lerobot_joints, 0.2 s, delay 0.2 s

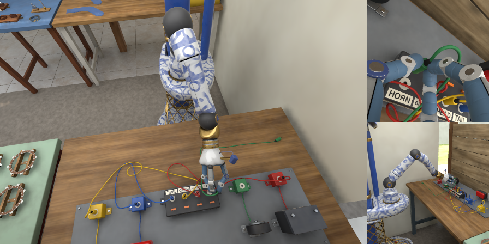R joints 7 40 21 103 32 -27 44, 741 73 132, 87 1 -49, 9 -99 15, 5, tips 0 -16 146, 4 6 144, -6 7 146. Torso joints 479. Base. Camera 836 -33 764, -52 2 -85, 7 100 -2
{"j1.pos": 7.1, "j2.pos": 39.6, "j3.pos": 20.9, "j4.pos": 103.1, "j5.pos": 32.3, "j6.pos": -27.1, "j7.pos": 43.5, "grip.pos": 4, "thumb_x.pos": 0.0, "thumb_y.pos": -15.5, "thumb_z.pos": 146.1, "index_x.pos": 3.7, "index_y.pos": 5.8, "index_z.pos": 143.7, "middle_x.pos": -6.5, "middle_y.pos": 6.7, "middle_z.pos": 145.8, "t1.pos": 479.4, "forward.pos": 0.0, "left.pos": 0.0, "turn_left.pos": 0.0}

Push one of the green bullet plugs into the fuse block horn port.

{"j1.pos": 11.0, "j2.pos": 45.5, "j3.pos": 25.1, "j4.pos": 105.2, "j5.pos": 24.4, "j6.pos": -35.1, "j7.pos": 47.5, "grip.pos": 14, "thumb_x.pos": 0.0, "thumb_y.pos": 8.8, "thumb_z.pos": 132.6, "index_x.pos": -18.4, "index_y.pos": -10.3, "index_z.pos": 124.6, "middle_x.pos": 19.7, "middle_y.pos": -11.4, "middle_z.pos": 123.5, "t1.pos": 480.4, "forward.pos": 0.0, "left.pos": 0.1, "turn_left.pos": 0.0}
